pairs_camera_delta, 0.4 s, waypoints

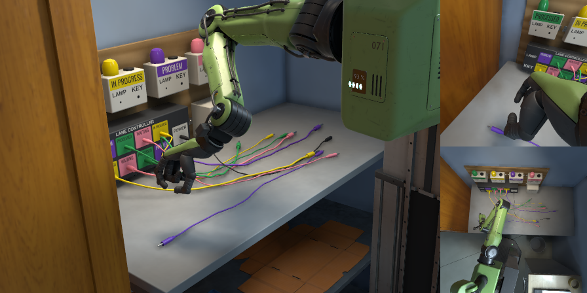R -111 103 1204, -24 97 6, -76 -23 61, 13, tips 17 27 106, 17 67 108, 6 44 74, -10 40 66. Base. Camera 1455, -6 -93 -36

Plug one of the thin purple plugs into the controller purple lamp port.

position x=+6 y=+81 z=+33 rotation rx=-0.1 ry=+0.4 rz=+0.3 grip=+1 index index_x=+0 index_y=+0 index_z=+0 middle middle_x=+0 middle_y=+0 middle_z=+0 ring ring_x=+0 ring_y=+0 ring_z=+0
